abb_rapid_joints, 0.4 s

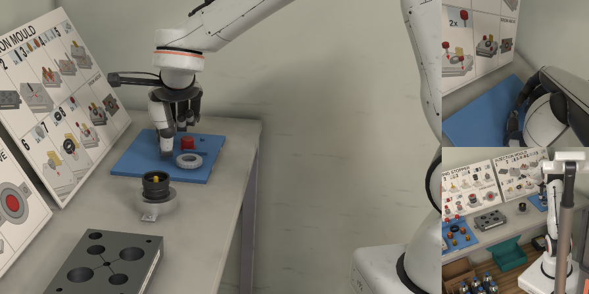R joints 38 16 110 -67 48 81, 460 -453 16, 0 -6 -100, -5 -100 6, 11, tips 24 44 155, 25 89 156, 9 61 105, -14 57 94, -30 55 84. Torso joints 364. Camera 578 710 542, -18 -89 -41, -98 19 2
MoveAbsJ [38.1,16.4,110.3,-66.7,47.6,80.8], vmax, fine, tool0;
g_MoveTo 10.7;
Set_thumb [24.4,43.5,154.7];
Set_index [24.9,89.5,156.2];
Set_middle [9.2,61.4,105.4];
Set_ring [-14.1,57.2,94.3];
Set_little [-29.9,55.2,84.4];
Set_torso [363.7];

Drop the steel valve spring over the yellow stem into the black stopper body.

MoveAbsJ [38.2,16.8,110.6,-67.2,47.0,82.0], vmax, fine, tool0;
g_MoveTo 2.3;
Set_thumb [24.4,48.5,154.7];
Set_index [25.9,82.8,156.4];
Set_middle [9.1,61.5,105.5];
Set_ring [-14.1,57.3,94.5];
Set_little [-30.1,55.3,83.9];
